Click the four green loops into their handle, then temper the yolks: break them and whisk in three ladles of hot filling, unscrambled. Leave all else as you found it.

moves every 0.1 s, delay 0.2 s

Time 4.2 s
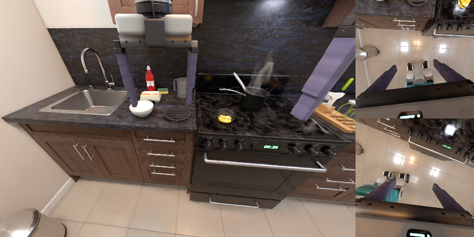C534 R572529296500600500599500510128e612481235 L490536320500600500599500511128e437482269 E494535

R492503502501507507500
R488503502501509510500e506505495
R485502502500511513500e508506494
R483500503499514516500e510509494
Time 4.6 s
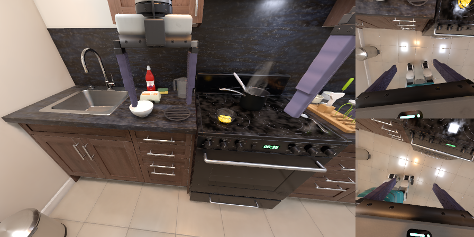C534 R568530297489599501599511500128e614483234 L490536320500600500599500511128e437482269 E494535

R480499505498516519500e511512493
R477497506497518522500e513514493
R475493507495520524500e514515493
R474488509493522526500e515517493
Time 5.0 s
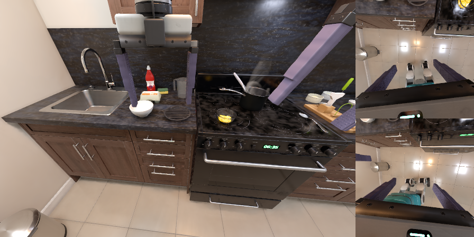C534 R560530299462592505589538476128e619487231 L490536320500600500599500511128e437482269 E494535

R474482511490524529500e516520493
R475476513487524532500e516522494
R478471515483524535500e516524495
R482466518479525537500
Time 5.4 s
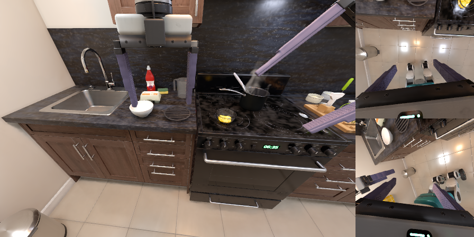C534 R548522303428569512551563442128e626495229 L490536320500600500599500511128e437482269 E494535

R488462522475524540500
R495460526470522542500
R503462530465520544500
R510465534461517545500e513532504
